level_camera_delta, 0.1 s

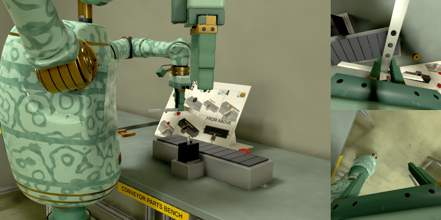R 53 52 568, 0 100 0, 2 0 -100, 110. L 56 245 1414, 0 100 1, -34 -1 94, 21. Base. Camera 442, 0 18 98, 100 -2 0

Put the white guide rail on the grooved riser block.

R500500500500500500500 L500505433499479500479 B500500500
